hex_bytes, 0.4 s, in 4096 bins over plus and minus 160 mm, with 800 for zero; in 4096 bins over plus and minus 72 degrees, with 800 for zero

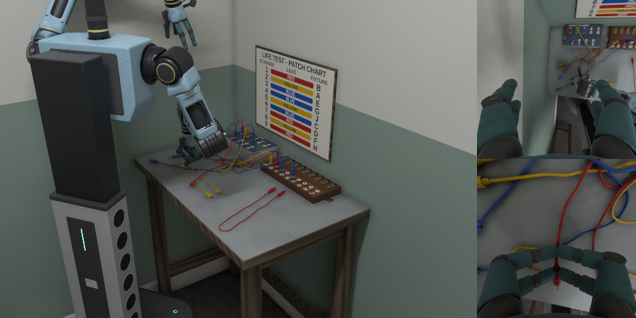R -195 820 1698, 3 100 4, 77 0 -63, 0, tips 19 -6 109, 19 7 109, -19 10 110, -19 -10 110. L -221 353 1786, 9 96 27, 59 17 -79, 112, tips 19 66 131, 19 -66 131, -19 -66 131, -19 66 131. Base. Camera 853, -1 43 90, 100 2 0

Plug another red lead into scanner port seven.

8097F87BF800800800FFF800800800800800800800800800800800800800800800800800800000800800800800800800800800800800800800800800800
